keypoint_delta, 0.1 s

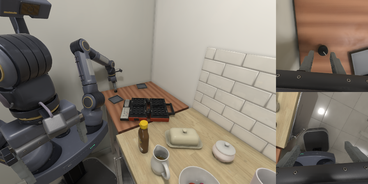R -182 268 185, 0 100 0, -57 0 -82, 110. L -218 517 1052, 11 99 4, 36 0 -93, 39. Base. Camera 568, 0 48 88, 100 0 0

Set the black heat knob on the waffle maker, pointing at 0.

R500500500 L501501500499501501499501501 B500500500
